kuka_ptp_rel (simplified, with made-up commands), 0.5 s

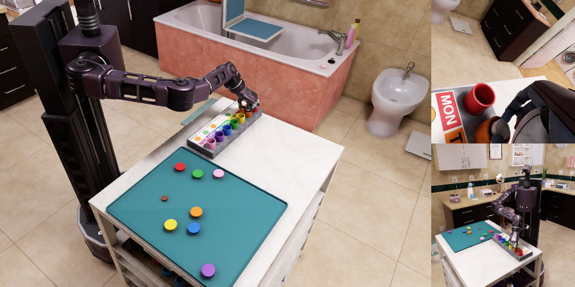R joints 85 9 -96 75 -129 68 -107, 605 61 63, 0 0 -100, 100 4 0, 9, tips 15 24 91, 15 53 92, 5 38 54, -9 35 48, -18 34 44. Torso joints 618. Base. Camera 559 -996 823, -6 74 -67, 100 9 1

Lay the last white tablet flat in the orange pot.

PTP_REL {A1 2.19, A2 0.25, A3 1.10, A4 -0.02, A5 2.26, A6 1.26, A7 -1.66}
GRIP(22.3)
SET_thumb({thumb_x -1.0, thumb_y -10.2, thumb_z 0.4})
SET_index({index_x -1.3, index_y 13.2, index_z 0.5})
SET_middle({middle_x 0.0, middle_y -1.0, middle_z 4.1})
SET_ring({ring_x 0.2, ring_y -0.2, ring_z 1.3})
SET_little({little_x -0.4, little_y -2.0, little_z 2.0})
